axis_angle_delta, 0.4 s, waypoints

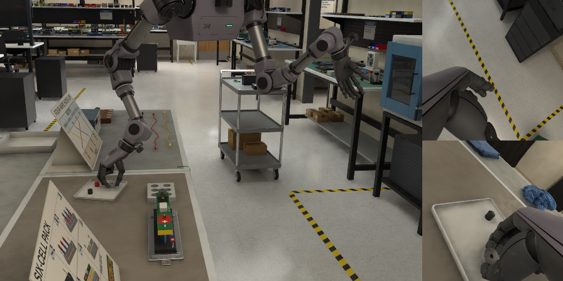R -30 -436 20, 0 0 -100, -36 -93 0, 20, tips 15 30 123, 22 65 125, 5 65 125, -11 40 64, -27 38 58. L 526 349 388, 81 -4 -58, 45 -61 66, 96, tips 15 12 123, 26 -105 124, 5 -106 125, -16 -106 122, -40 -102 103. Base. Camera 1371 -1272 672, -69 67 -29, 69 72 2

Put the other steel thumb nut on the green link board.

right position: 0.2 -0.2 1.6; rotation: 0.47 0.52 0.71 7.7; gripper: 0.5; thumb: 0.0 0.8 -0.2; index: 0.0 -0.6 -0.1; middle: 0.0 -0.5 -0.2; ring: 0.0 0.0 -0.3; little: 0.0 0.0 -0.3
left thumb: 0.0 0.0 0.0
base: 0.0 0.0 0.0
